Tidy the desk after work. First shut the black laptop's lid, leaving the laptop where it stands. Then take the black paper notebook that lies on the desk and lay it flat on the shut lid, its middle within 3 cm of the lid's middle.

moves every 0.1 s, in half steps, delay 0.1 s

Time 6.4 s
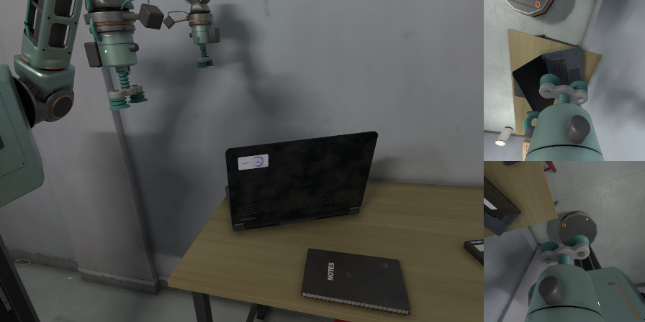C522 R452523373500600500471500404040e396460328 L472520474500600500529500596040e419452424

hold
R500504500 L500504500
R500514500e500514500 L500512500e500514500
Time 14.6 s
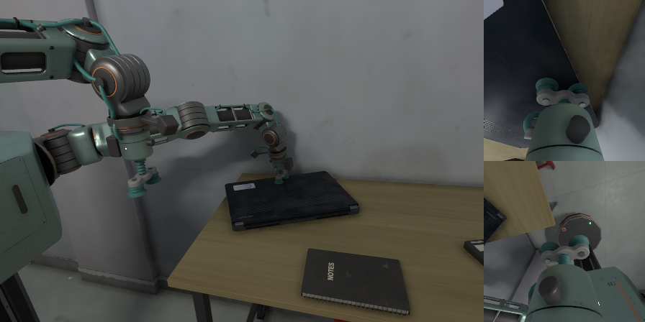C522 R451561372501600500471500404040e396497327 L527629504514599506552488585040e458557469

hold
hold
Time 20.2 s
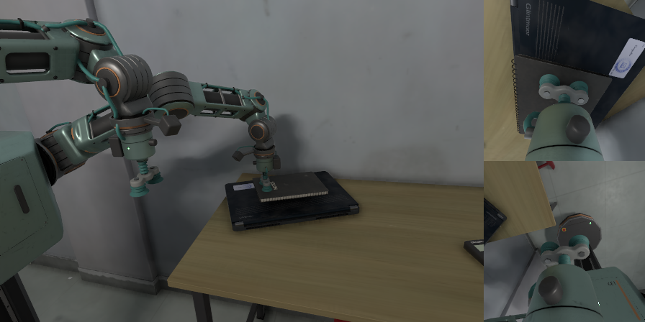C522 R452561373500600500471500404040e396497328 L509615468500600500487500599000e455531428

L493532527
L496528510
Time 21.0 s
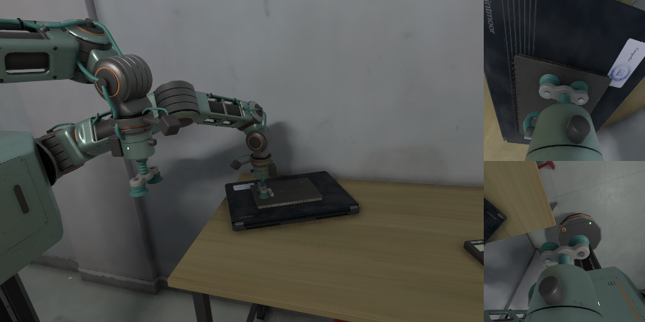C522 R452561373500600500471500404040e396497328 L507624474500600500487500599000e458537431

hold
L500506500500500500530
hold
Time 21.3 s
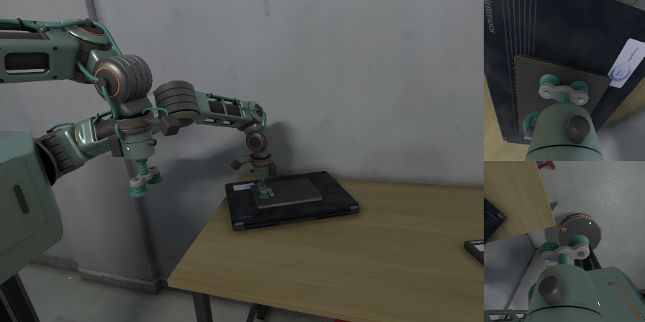C522 R452561373500600500471500404040e396497328 L507624474500600500487500599000e458537431

L500504500
L500502500
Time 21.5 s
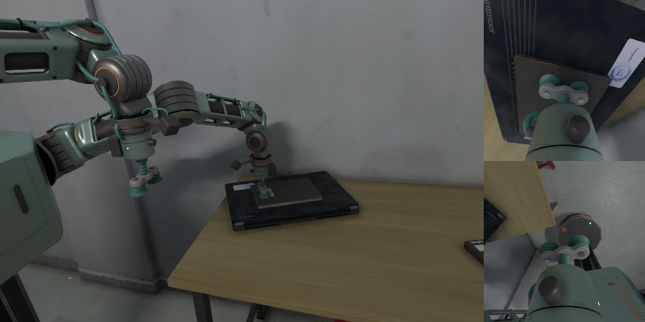C522 R452561373500600500471500404040e396497328 L507624474501600500487500599040e458537431

L500500500
L500494500
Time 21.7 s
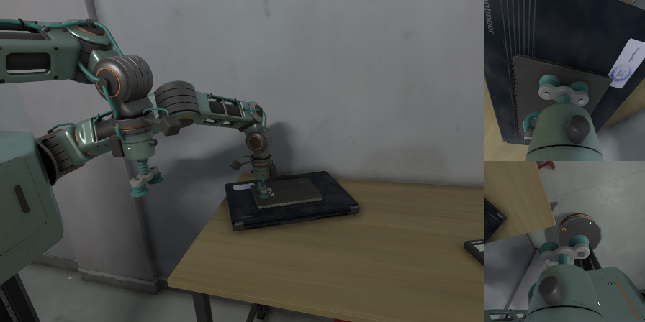C522 R452561373500600500471500404040e396497328 L507624474500600500487500599040e458537431

L500486500
L497464500
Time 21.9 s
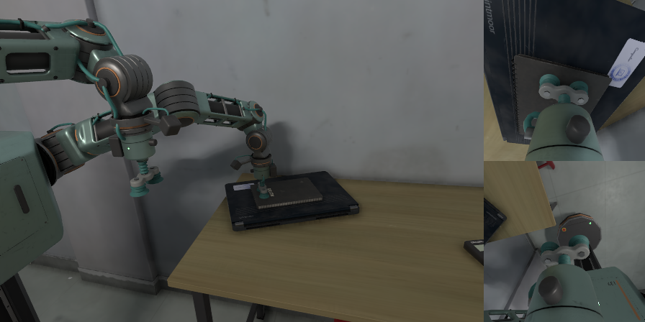C522 R452561373500600500471500404040e396497328 L507623474500600500487500599040e458537431

L492440497
L477416494e477450483
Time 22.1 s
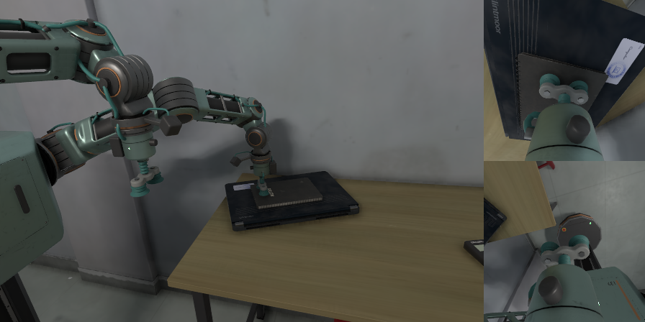C522 R452561373500600500471500404040e396497328 L507619474500600500487500599040e457535431

L463406491
L458418491e463434477
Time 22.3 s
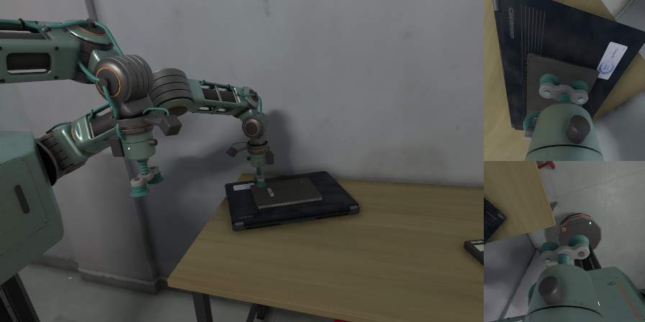C522 R452561373500600500471500404040e396497328 L504610473501600500487500599040e455530429

L459440493e466442483
L473468496
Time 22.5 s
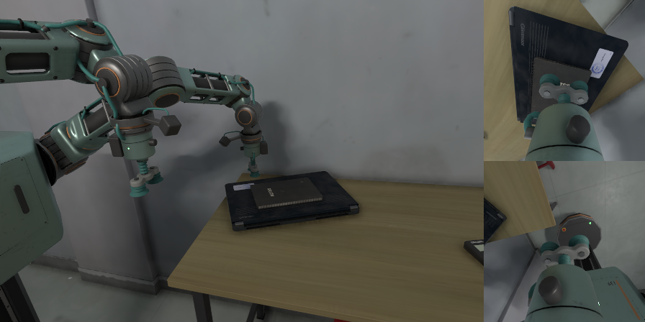C522 R452561373500600500471500404040e396497328 L501603472501600500487500599040e451523426

hold
hold
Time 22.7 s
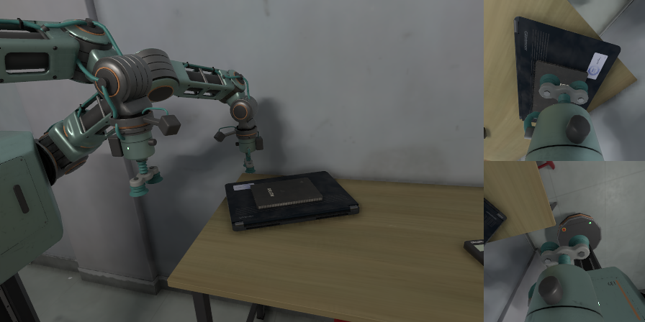C522 R452561373500600500471500404040e396497328 L497599471501600500487500599040e449519425

L500502500
hold
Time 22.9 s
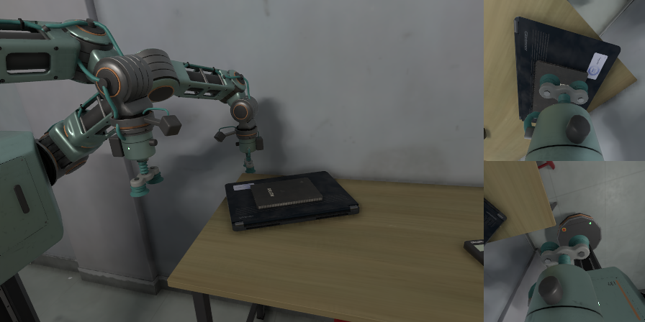C522 R452561373500600500471500404040e396497328 L497599471500600500487500599040e448519425

hold
hold
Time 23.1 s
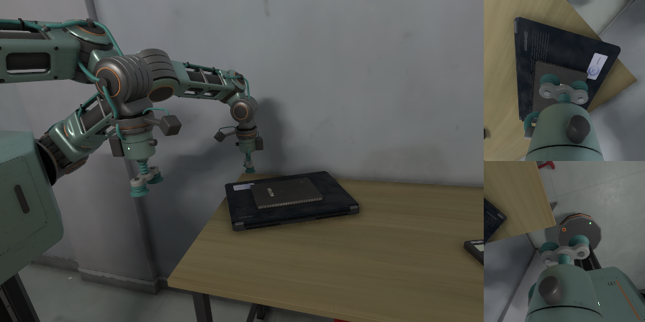C522 R452561373500600500471500404040e396497328 L497599471500600500487500599040e448519425

hold
hold
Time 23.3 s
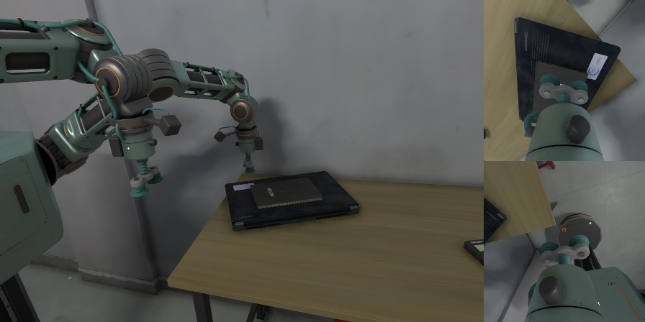C522 R452561373500600500471500404040e396497328 L497599471500600500487500599040e448519425

hold
hold
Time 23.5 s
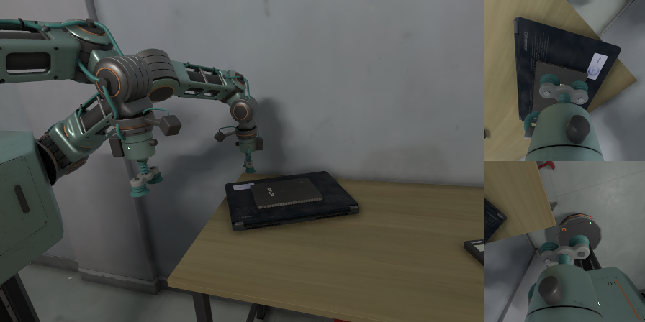C522 R452561373500600500471500404040e396497328 L497599471500600500487500599040e448519425

hold
hold
